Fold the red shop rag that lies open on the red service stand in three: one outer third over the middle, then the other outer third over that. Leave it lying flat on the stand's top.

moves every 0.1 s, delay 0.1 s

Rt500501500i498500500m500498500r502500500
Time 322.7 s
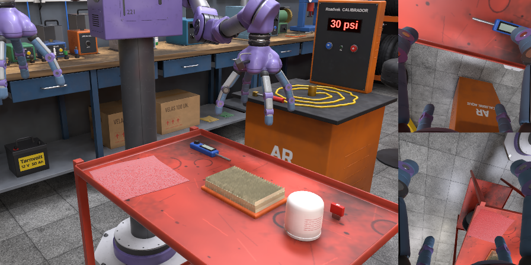C520 R383553491500600500598500517195t500390679i609500679m500609679r391500679 L542579518500600500402500482196t500610679i610500679m500390679r390500679

Rt500505501i492500502m500492502r508500502
Rt500525507i483500505m500483505r517500505
Rt500525507i482500505m500482505r518500505
Rt500520505i482500504m500482504r518500504
Rt500510501i482500503m500482503r517500503
Rt500506500i484500502m500484502r516500503
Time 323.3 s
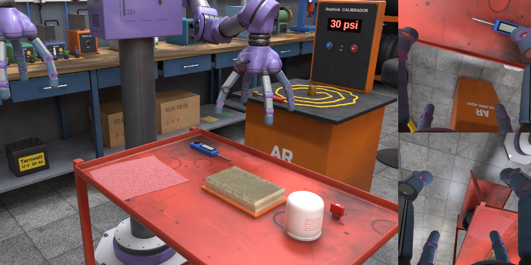C520 R383553491500600500598500518154t500416686i590500684m500590684r410500684 L542579518500600500402500482196t500610679i610500679m500390679r390500679

Rt500506499i488500500m500488500r514500502
Rt500506499i492500499m500492499r514500501
Rt500508498i494500499m500494499r514500501
Rt500510498i494500499m500494499r513500501
Rt500511497i494500498m500494498r513500500
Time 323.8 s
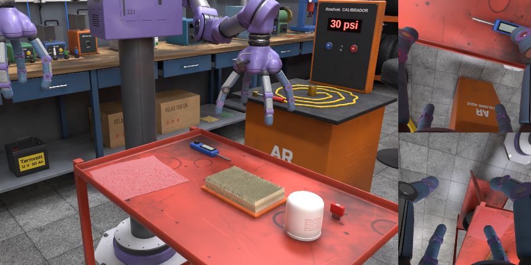C520 R383553491500600500598500518124t500427685i571500685m500571685r433500687 L542579518500600500402500482196t500610679i610500679m500390679r390500679

Rt500511496i494500498m500494498r513500499
Rt500511495i495500498m500495498r513500499
Rt500507497i494500498m500494498r512500500
Ri494500498m500494498r511500500
R502501500500500499500i494500498m500494498r512500499
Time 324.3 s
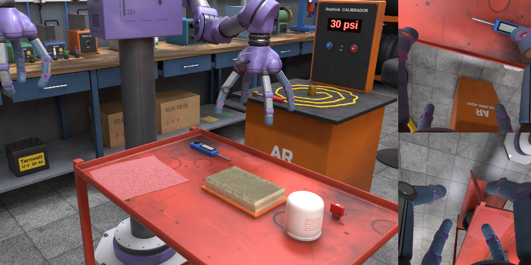C520 R383553491500600500598500518098t500445679i562500682m500562682r452500687 L542579518500600500402500482196t500610679i610500679m500390679r390500679

R503502501500500498500i495500498m500495498r513500498
R505503502501499497500i496500498r513500497
R507504502501499496500m500498499r513500497
R509505502501499495500r513500496
R510506503501499494500r512500497
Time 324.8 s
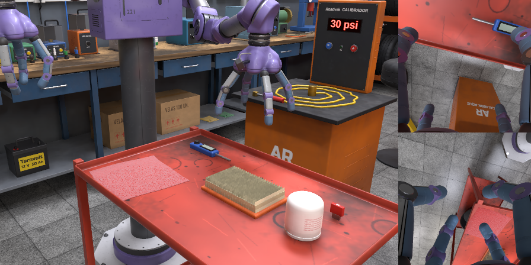C520 R385554491504600501598496518091t500445679i555500679m500555679r470500684 L542579518500600500402500482196t500610679i610500679m500390679r390500679

R512506504501499493500r512500496
R514506504501498491500r510500497
R516506504502498490500
R517506504502498490500
R519506504501499489500
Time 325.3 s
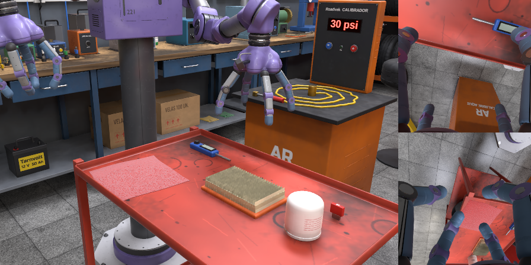C520 R393558493518598503596482521090t500445679i554500679m500555679r487500680 L541579518500600500402500482196t500610679i610500679m500390679r390500679

R521506505501499487500
R522505505501499486500
R524503504501499486500
R526503504501499485500
R526502503501500484500
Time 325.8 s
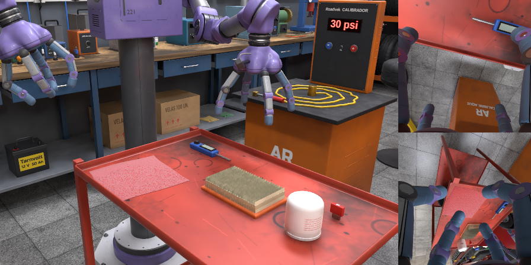C520 R404560496539592505589461522090t500445679i554500679m500555679r488500679 L542579518500600500402500482196t500610679i610500679m500390679r390500679

R527500502500501483500
R528498502500501482500
R529496501500502481500
R528494499500503481500
R527492498500504481500
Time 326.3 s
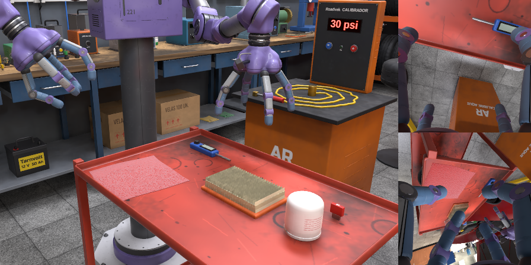C520 R420559497565576505574436521090t500445679i554500679m500555679r488500679 L542579518500600500402500482196t500610679i610500679m500390679r390500679

R527491497500505481500
R526489495499506480500
R523488493499507480500
R521488491500508480500
R519487489500509480500
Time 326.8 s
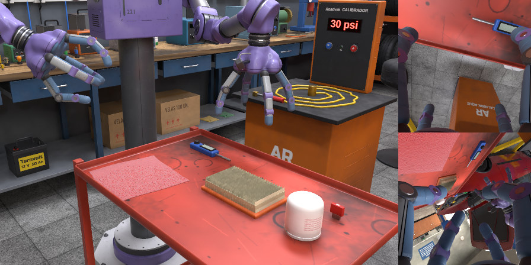C520 R434552495587550498549415517090t500445679i554500679m500555679r488500679 L542579518500600500402500482196t500610679i610500679m500390679r390500679

R517486488501510480500
R514487486502511481500
R511488485502513481500
R508490483503514482500
R506492482504514483500
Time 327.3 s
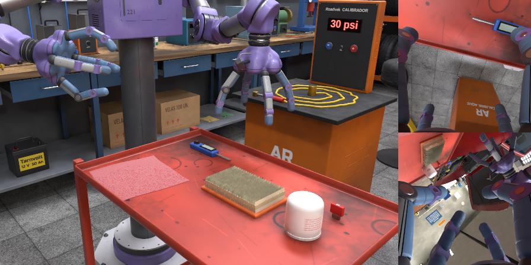C520 R442544487597517481519402509090t500445679i554500679m500555679r488500679 L541579518500600500402500482196t500610679i610500679m500390679r390500679

R504495481505515484500
R501498481506515485500
R499502482507515486500
R498506482508516487500
R498511484510516488500
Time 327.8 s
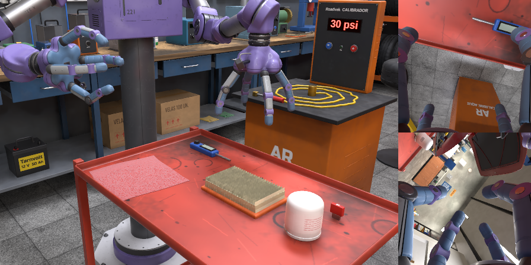C520 R443541477590494457492400498090t500445679i554500679m500555679r488500679 L542579518500600500402500482196t500610679i610500679m500390679r390500679

R498515486512515489500
R498520487513514490500
R500524490514513491500
R503528493515511492500
R506530496516510493500
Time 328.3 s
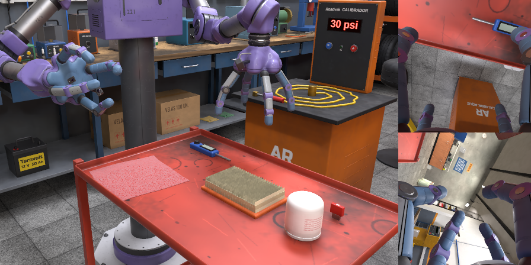C520 R441549469573489433470406482090t500445679i554500679m500555679r488500679 L541579518500600500402500482196t500610679i610500679m500390679r390500679

R509533498518509494500
R512535501519508495500
R516536504520506497500
R519535505519504500500
R521531505518502502500
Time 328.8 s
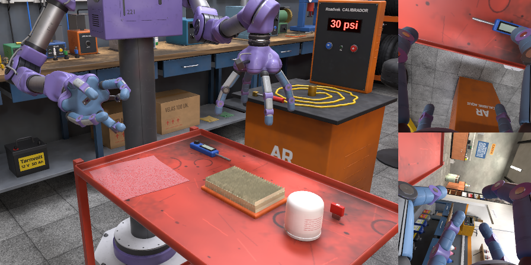C520 R446568468562505421456420460090t500445679i554500679m500555679r488500679 L542579518500600500402500482196t500610679i610500679m500390679r390500679

R521527504517501504500
R520523504515499506500
R518519504513498508500
R516516504512497508500
R515513504512497509500
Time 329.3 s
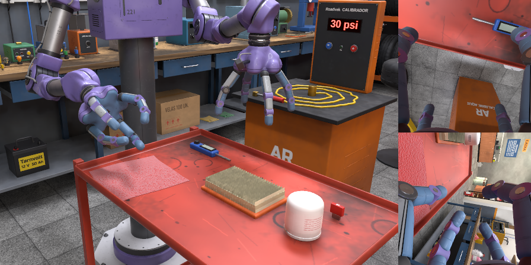C520 R457582470559532426461431439090t500445679i554500679m500555679r488500679 L542579518500600500402500482196t500610679i610500679m500390679r390500679

R514511504511496509500
R514508505510495509500
R513506505509495510500
R512505506508494510500
R511503508508494509500
